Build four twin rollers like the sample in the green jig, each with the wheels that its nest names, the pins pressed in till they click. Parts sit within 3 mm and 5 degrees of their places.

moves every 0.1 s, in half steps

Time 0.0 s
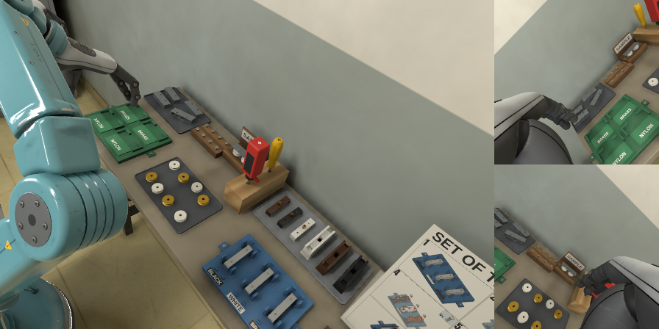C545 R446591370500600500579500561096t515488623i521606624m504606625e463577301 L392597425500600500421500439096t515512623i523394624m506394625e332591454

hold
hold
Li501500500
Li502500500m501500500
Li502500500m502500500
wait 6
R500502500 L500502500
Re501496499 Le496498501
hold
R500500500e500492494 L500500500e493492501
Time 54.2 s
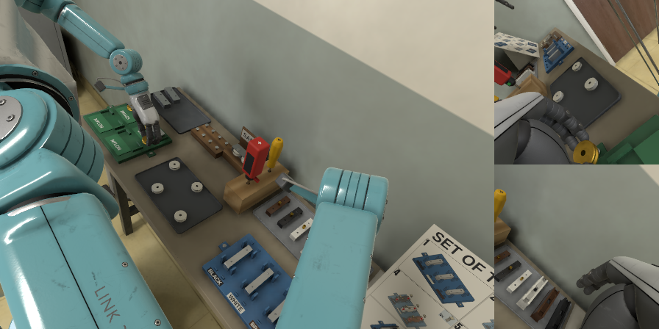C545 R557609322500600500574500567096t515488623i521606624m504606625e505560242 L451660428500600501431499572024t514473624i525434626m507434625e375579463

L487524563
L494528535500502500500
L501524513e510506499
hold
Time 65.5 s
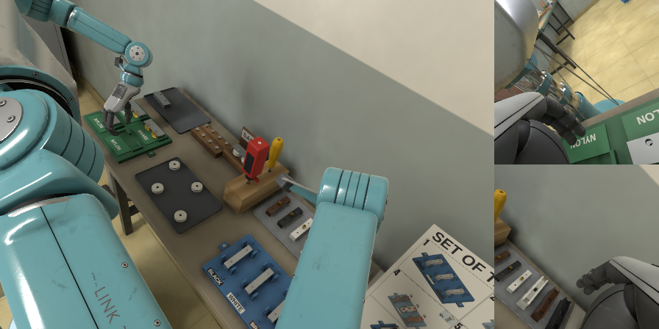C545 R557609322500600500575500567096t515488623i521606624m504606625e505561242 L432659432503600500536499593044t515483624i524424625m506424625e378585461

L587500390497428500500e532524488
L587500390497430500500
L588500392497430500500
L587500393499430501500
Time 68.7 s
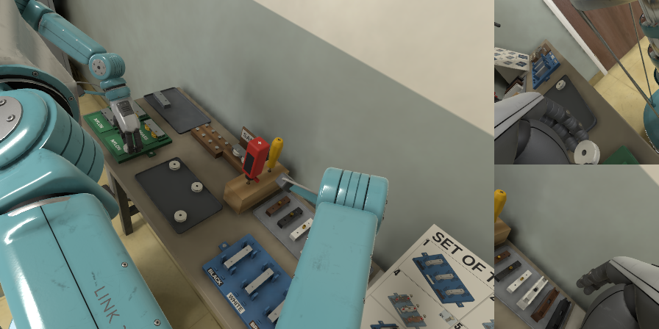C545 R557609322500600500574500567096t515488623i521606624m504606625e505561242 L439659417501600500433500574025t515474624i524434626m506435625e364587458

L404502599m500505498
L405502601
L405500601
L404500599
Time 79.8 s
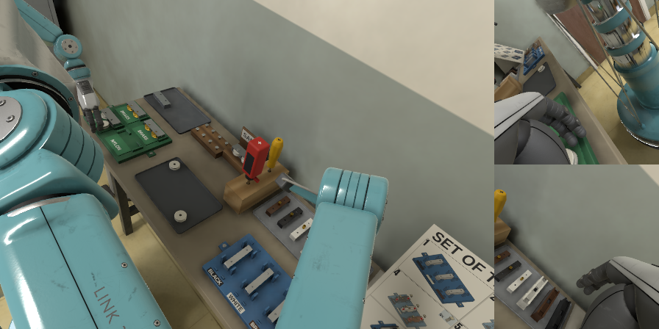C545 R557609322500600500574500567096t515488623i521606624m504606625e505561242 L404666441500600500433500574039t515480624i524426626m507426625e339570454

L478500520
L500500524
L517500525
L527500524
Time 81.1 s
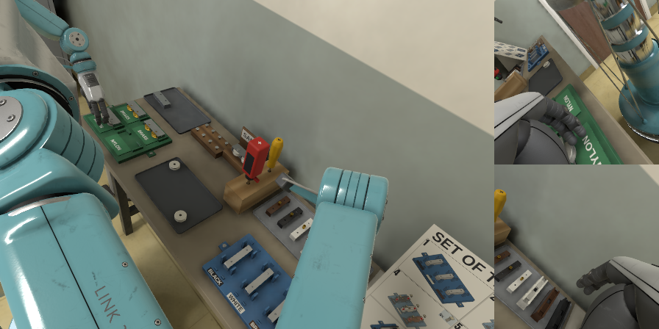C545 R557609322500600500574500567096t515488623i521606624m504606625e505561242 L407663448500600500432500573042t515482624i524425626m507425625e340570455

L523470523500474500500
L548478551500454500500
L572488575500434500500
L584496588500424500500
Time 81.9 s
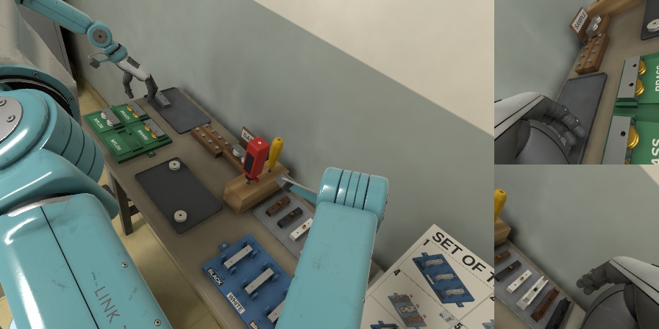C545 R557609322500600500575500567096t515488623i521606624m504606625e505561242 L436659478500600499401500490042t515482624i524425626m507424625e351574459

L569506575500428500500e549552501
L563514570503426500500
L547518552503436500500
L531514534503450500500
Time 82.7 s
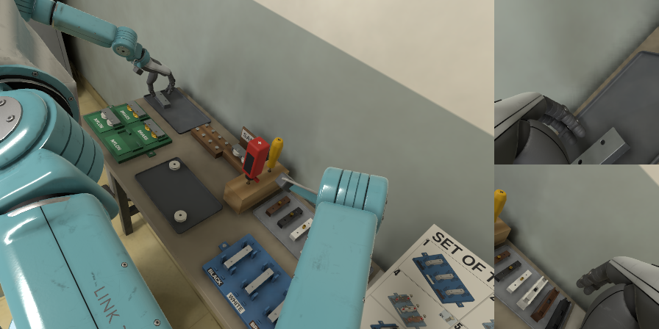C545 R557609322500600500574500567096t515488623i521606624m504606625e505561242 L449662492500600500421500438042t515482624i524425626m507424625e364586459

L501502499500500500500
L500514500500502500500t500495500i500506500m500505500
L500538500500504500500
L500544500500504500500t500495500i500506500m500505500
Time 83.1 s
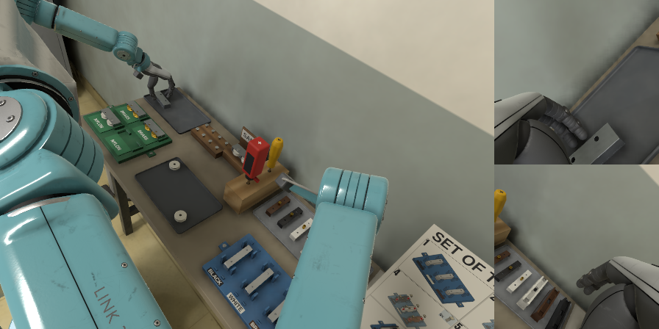C545 R557609322500600500575500567096t515488623i521606624m504606625e505561242 L449667492500600500420500440034t515478624i524430626m507429625e365588458

L501524499t500496500i500507500m500505500
L500506500500502500500t500496500i500507500m500505500
Lt500496500i500507499m500505500
Lt500496500i499507499m500505500
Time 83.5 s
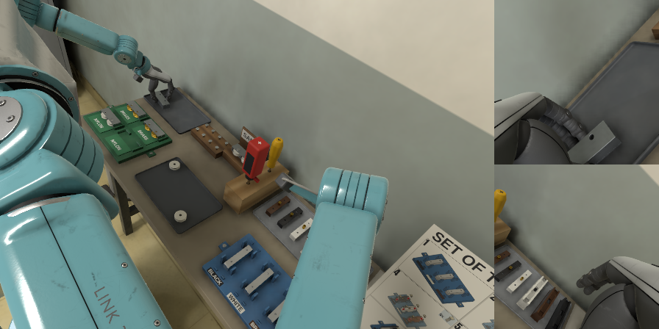C545 R557609322500600500575500567096t515488623i521606624m504606625e505561242 L449669492500600500419500441023t515474625i524437626m507435625e367589458

Lt500501500i499502500m500505500
Lm500505500
L500498500m500505500
L500492500t500499500m500505500
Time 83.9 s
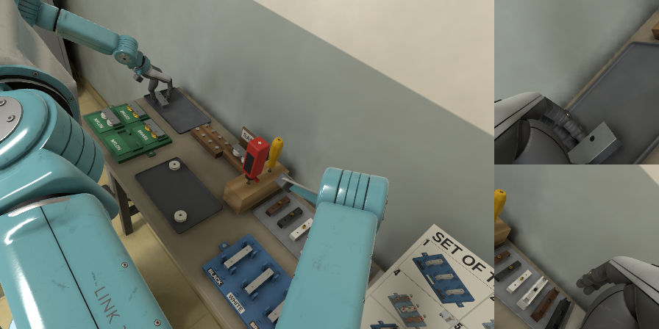C545 R557609322500600500575500567096t515488623i521606624m504606625e505561242 L449669492500600500419500441022t515476625i523438626m507440626e367589458

L501482499t501491498i500505498m500502498
L501468499t501483496i499508498m499505497
L500458500500502500500t502477494i499510497m499508496
L497464494500520500500t502479494m499509496
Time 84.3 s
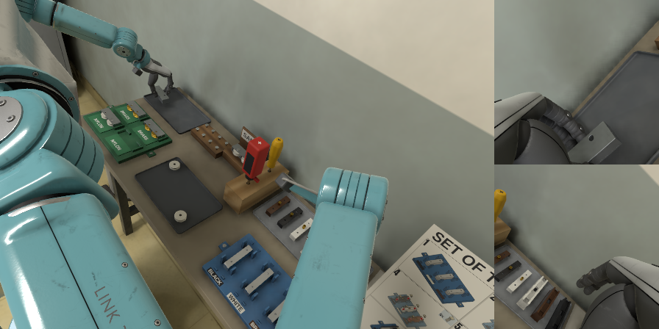C545 R557609322500600500574500567096t515488623i521606624m504606625e505561242 L449662492500600500418500443018t515473624i524440625m506439626e365587458

L498476486500540500500i498510497m499511495
L494482473500558500500e491462514
L491480463500566500500
L487482453500572500500
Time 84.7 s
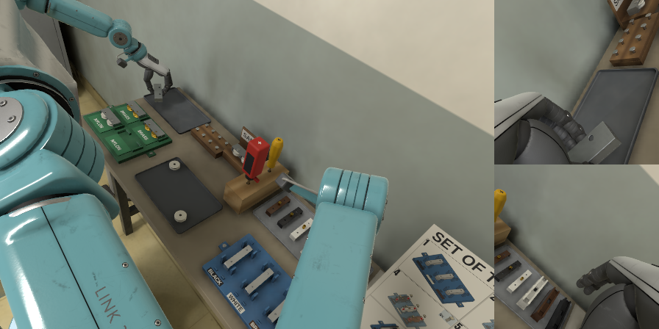C545 R557609322500600500574500567096t515488623i521606624m504606625e505561242 L447658485500600501402500481018t514473624i523440626m506439626e362580461

L488492444499576501500
L486496440497580500500
L485500433497586500500
L484500428499590499500
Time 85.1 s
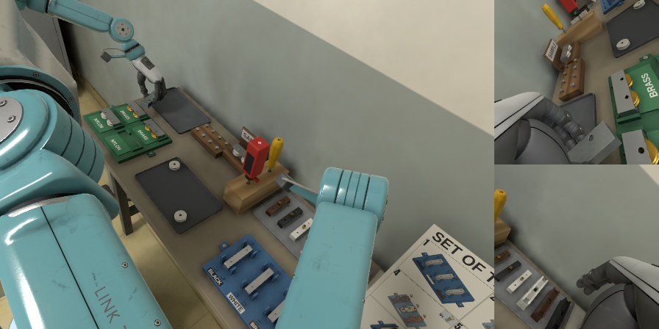C545 R557609322500600500574500567096t515488623i521606624m504606625e505561242 L444657472500600500408500540018t514473624i523440626m506439626e362580461

L484500428500592500500
L484500428499592501500e537510502
L484500428499592501500e542508502
L484500428499590501500e545508503
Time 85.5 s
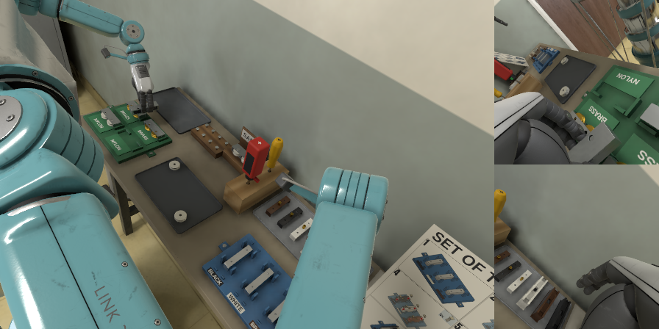C545 R557609322500600500575500567096t515488623i521606624m504606625e505560242 L441657457501600500452500588018t514473624i523440626m506439626e368583461

L481502428499590501500e547510501
L483502430500592503500e548510500
L483502427500592503500e551512497
L484504431501592501500e554512495
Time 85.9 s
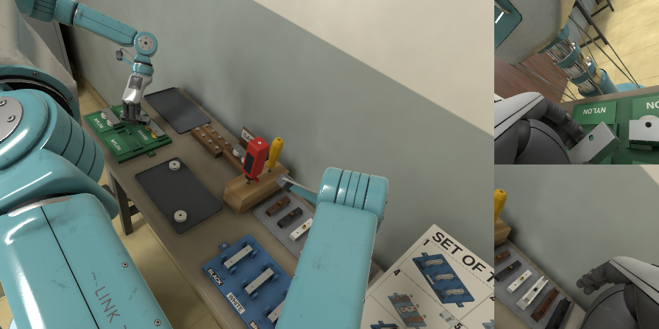C545 R557609322500600500575500567096t515488623i521606624m504606625e505561242 L437657442501600500517500599018t514473624i523440626m506439626e378585461

L485512438500590500500e557512492
L487518450499584501500
L491520463500570503500
L494518473501550501500
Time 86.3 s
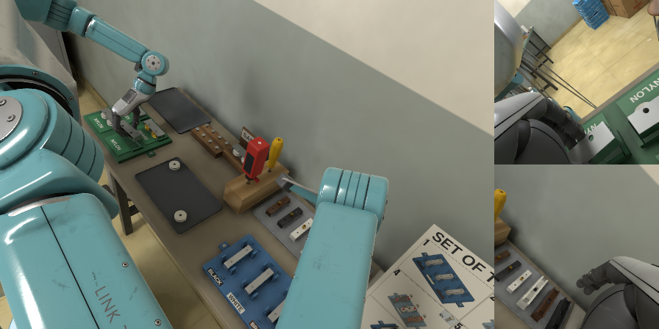C545 R557609322500600500575500567096t515488623i521606624m504606625e505561242 L435661433500600500567500574018t514473624i523440626m506439626e389588459

L497514481500526500500
L498510489
hold
hold
hold
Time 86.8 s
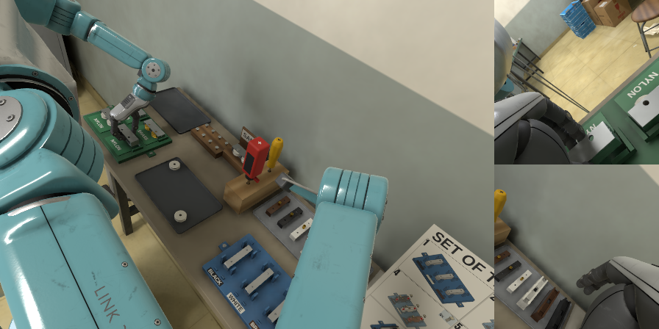C545 R557609322500600500574500567096t515488623i521606624m504606625e505561242 L435663431500600500572500569018t514473624i523440626m506439626e391589458

L499510499500502500500
L499518496500504500500
L501516499500504500500
L505508503
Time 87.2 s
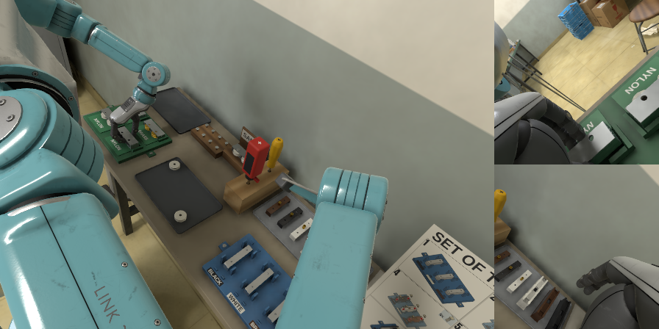C545 R557609322500600500574500567096t515488623i521606624m504606625e505561242 L435665430500600500574500568018t514473624i523440626m506439626e392591457

L504504504
L501504501
L501504501
hold
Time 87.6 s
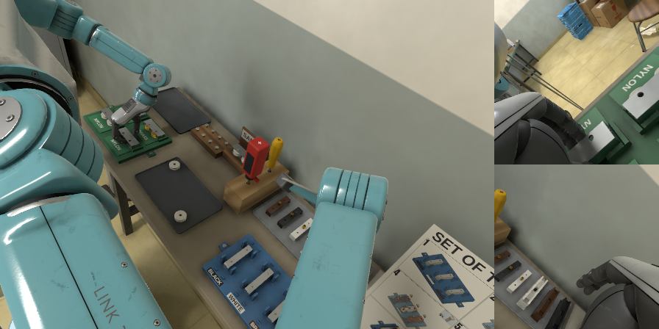C545 R557609322500600500574500567096t515488623i521606624m504606625e505561242 L435666431500600500574500568018t514473624i523440626m506439626e393591456

hold
Lt502485496i499508497m500509496
L500500500t501495499i500503499m500503499
Lt500501500i500499500m500499500
L499498499t500501500i500499500
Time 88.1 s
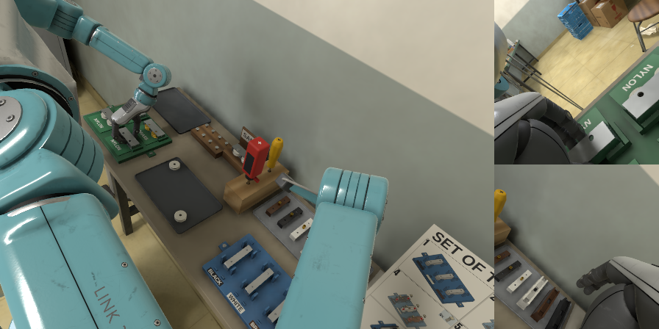C545 R557609322500600500575500567096t515488623i521606624m504606625e505561242 L435666431500600500574500568020t515474624i524439626m506438626e393591456

L496498498t500501500i500498500m500498500
L496496498t500502500i500498500m500497500
L497480497t500505500i500493500m500492500
L502464493500498500500t501511500i500487500m500488500
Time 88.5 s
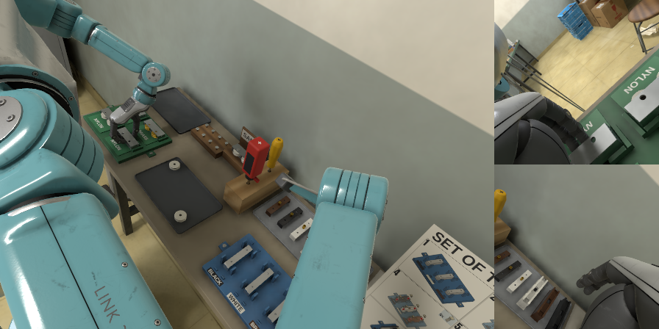C545 R557609322500600500574500567096t515488623i521606624m504606625e505561242 L434665430500600500574500568027t514477625i524435626m506434626e392590457

L520466474500484500500i500488500m500489500
L541478450500468500500t500504500
L562490423500450500500t500498500e531514486
L578496404500438500500e538520479
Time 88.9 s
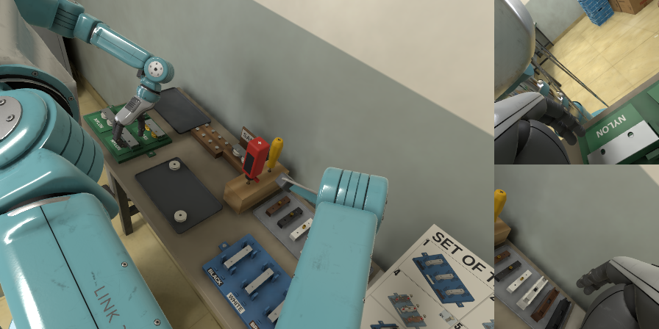C545 R557609322500600500575500567096t515488623i521606624m504606625e505561242 L442659420500600500557499582046t515484625i524424626m506423626e395591456

L584500396500432500500e538528474
L587500393499430499500e536530468
L587500393499430499500e536530465
L587500393499430499500e539530463
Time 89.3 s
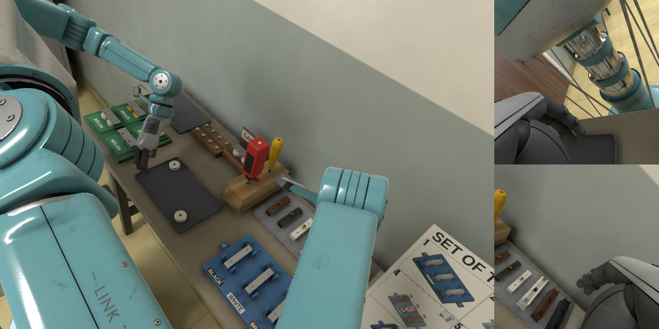C545 R557608322500600500574500567096t515488623i521606624m504606625e505560242 L460659398500600501511499599044t515482625i524423626m506423626e404596450

L585502391499430499500
L585502394500428497500
L581510401500428497500
L573518411500432497500
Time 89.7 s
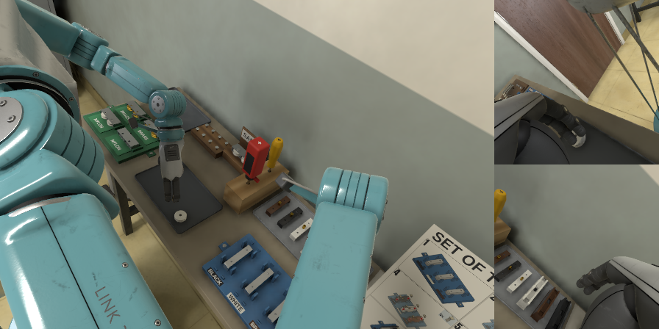C545 R557609322500600500575500567096t515488623i521606624m504606625e505561242 L478660376499600501460499592044t515482625i524423626m506423626e413603439

L552522435500444497500
L530520462500456497500
L514514482500474497500
hold
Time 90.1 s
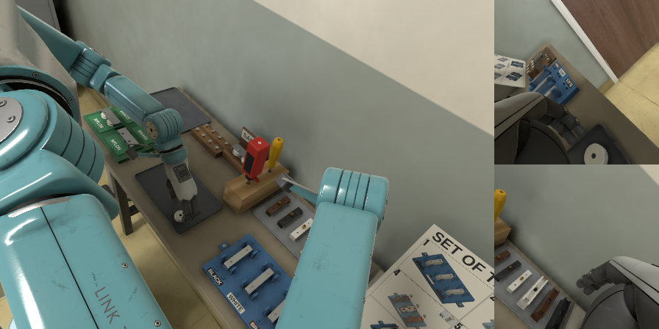C545 R557609322500600500574500567096t515488623i521606624m504606625e505561242 L486664367499600500433499574044t515482625i524423626m506423626e415609430

hold
hold
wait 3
L499502501
hold
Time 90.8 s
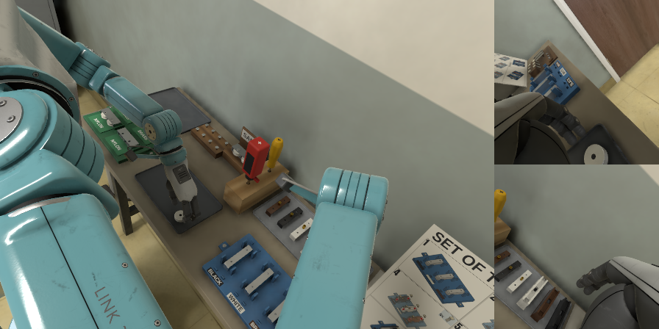C545 R557609322500600500574500567096t515488623i521606624m504606625e505561242 L486664367500600501433500574044t515482625i524423626m506423626e415610430

hold
hold
L500520497t500494500i500506500m500506500
L500536497
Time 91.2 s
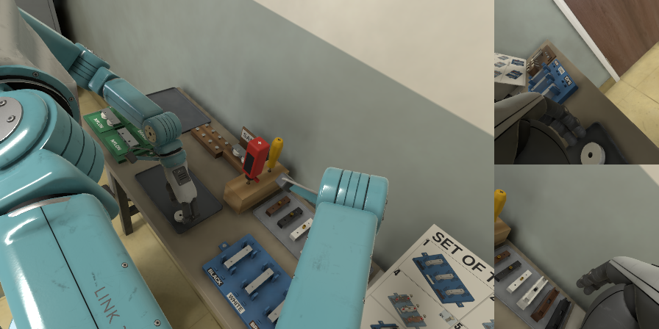C545 R557609322500600500575500567096t515488623i521606624m504606625e505561242 L485667366500600501433500574038t515480625i524427626m506426626e415610429

L499528499497500500500t500494500i500507500m500506500
L500510500t500495500i500507500m500506500
Lt500496500i500507500m500506500
Lt500495500i500507500m500506500
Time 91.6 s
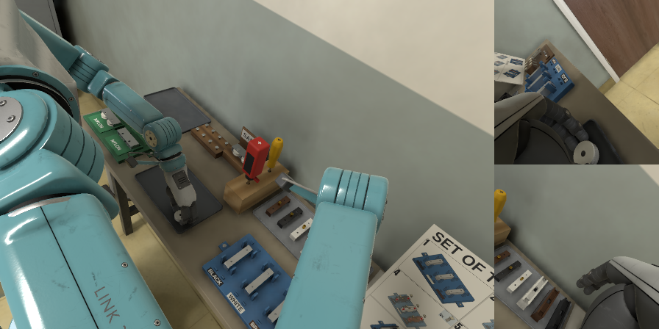C545 R557609322500600500574500567096t515488623i521606624m504606625e505561242 L485669366500600499433501574027t515475625i524434626m506434626e414611428

Lt500500499i500501499m500506499
Lt500495499i500504499m500502499
Lt501490497i499505498m500502498
L500494500t501489498
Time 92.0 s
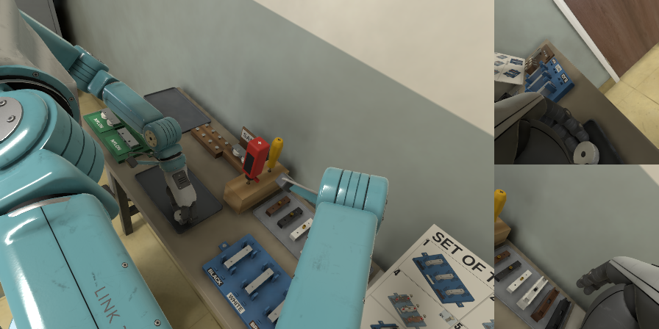C545 R557609322500600500574500567096t515488623i521606624m504606625e505561242 L485669366500600499433501574025t515475624i524435626m506435625e414611428

L500480500
L491464508m500503499
L477452523i499506499
L453456550
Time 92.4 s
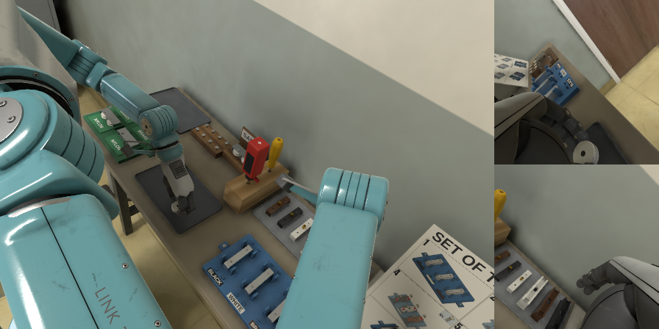C545 R557609322500600500574500567096t515488623i521606624m504606625e505561242 L482661369501600499433501574025t515474624i524434626m506434625e412609432

L426474577t500490498m500504499
L410490594t501489498i499507498m500505499
L402500598
L402502598m500505498e389452565
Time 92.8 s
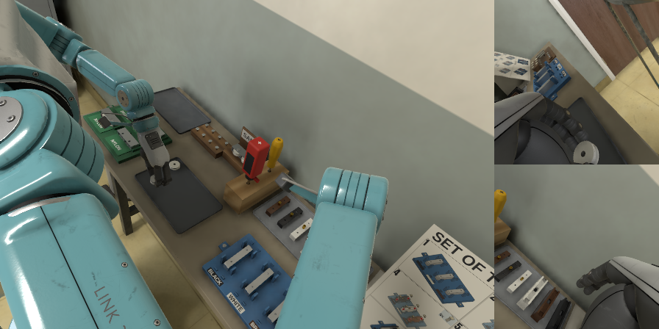C545 R557609322500600500574500567096t515488623i521606624m504606625e505561242 L463659389501600499433501574024t515474625i524435626m506435625e393605447

L404502599t501488497
L404502599
L402502601
L404502599
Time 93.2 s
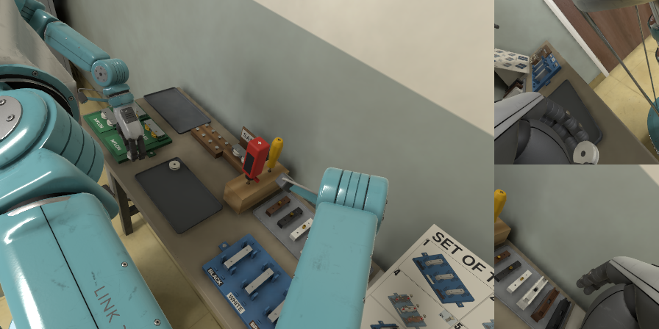C545 R557609322500600500574500567096t515488623i521606624m504606625e505561242 L443659410501600499433501574024t515474624i524435626m506435625e368592457

L407500597
L417506587
L434516573
L458526549
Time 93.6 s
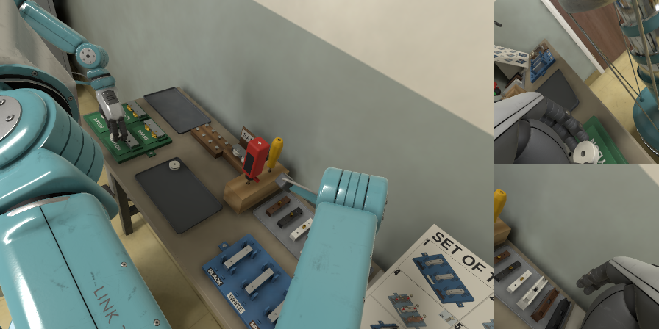C545 R557609322500600500574500567096t515488623i521606624m504606625e505561242 L427661427501600499433501574024t515474624i524435626m506435625e351580457

L483528526
L498524510
hold
hold
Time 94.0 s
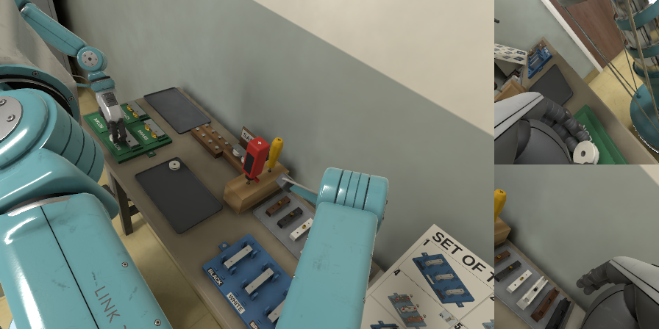C545 R557609322500600500575500567096t515488623i521606624m504606625e505561242 L426665429500600499433501574024t515474624i524435626m506435625e351581457

hold
hold
L501500499
L501502499t501494499i499504499m500502499
L501506501t501500500i500501500m500501500
